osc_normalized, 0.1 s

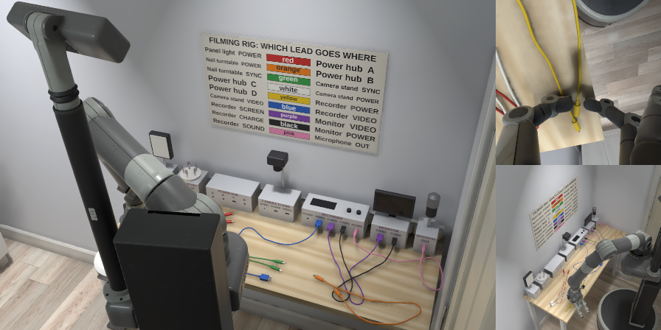R 439 351 13, 1 9 -100, -85 53 4, 15, tips 0 -20 158, 30 125 157, 0 18 160, -30 123 159. Base. Camera -809 -318 1312, 79 17 -59, 16 -99 -6

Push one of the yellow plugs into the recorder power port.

[0.005, 0.008, -0.019, 0.000, 0.000, 0.000, 0.86, 0.000, 0.024, -0.001, 0.000, 0.000, 0.000, 0.000, -0.028, 0.000, 0.000, 0.000, 0.000, 0.000, 0.000, 0.000]
